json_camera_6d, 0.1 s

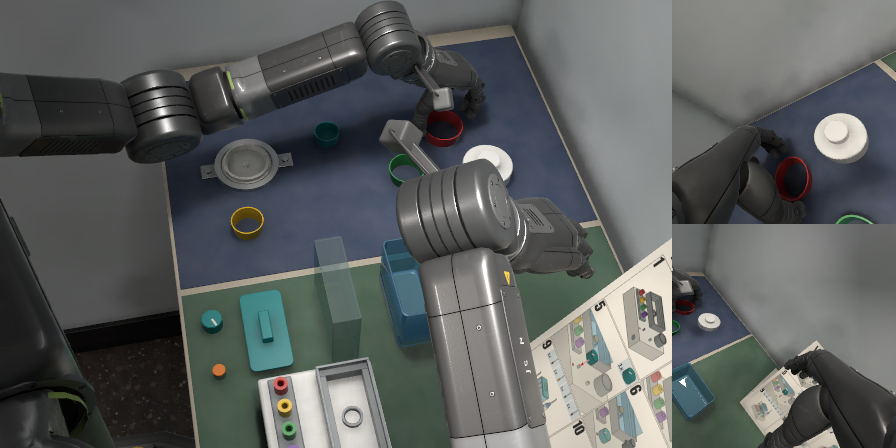R 168 48 851, -2 56 83, 86 -41 30, 96, tips 15 -12 123, 21 106 124, 4 106 125, -13 107 122, -28 104 102. L 158 -153 1273, -2 56 83, -86 41 -30, 67, tips 15 -6 124, 24 -88 125, 6 -88 125, -10 -41 66, -22 -39 59. Base. Camera 995, 2 -57 -82
{"right": {"position": [0.168, 0.048, 0.851], "rotation": [-0.509, -0.716, 0.478, 0.861, -0.411, 0.301], "gripper": 0.096, "thumb": [0.015, -0.012, 0.123], "index": [0.021, 0.106, 0.124], "middle": [0.004, 0.106, 0.125], "ring": [-0.013, 0.107, 0.122], "little": [-0.028, 0.104, 0.102]}, "left": {"position": [0.158, -0.153, 1.273], "rotation": [0.504, 0.719, -0.478, -0.863, 0.407, -0.298], "gripper": 0.067, "thumb": [0.015, -0.006, 0.124], "index": [0.024, -0.088, 0.125], "middle": [0.006, -0.088, 0.125], "ring": [-0.010, -0.041, 0.066], "little": [-0.022, -0.039, 0.059]}, "base": [0.000, 0.000, 0.000]}

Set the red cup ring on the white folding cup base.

{"right": {"position": [0.167, 0.048, 0.851], "rotation": [-0.509, -0.715, 0.479, 0.861, -0.412, 0.300], "gripper": 0.096, "thumb": [0.015, -0.012, 0.123], "index": [0.021, 0.106, 0.124], "middle": [0.004, 0.106, 0.125], "ring": [-0.013, 0.107, 0.122], "little": [-0.028, 0.104, 0.102]}, "left": {"position": [0.158, -0.148, 1.280], "rotation": [0.504, 0.719, -0.478, -0.863, 0.407, -0.297], "gripper": 0.058, "thumb": [0.015, -0.011, 0.124], "index": [0.024, -0.083, 0.125], "middle": [0.007, -0.083, 0.125], "ring": [-0.010, -0.041, 0.067], "little": [-0.021, -0.039, 0.060]}, "base": [0.000, 0.000, 0.000]}
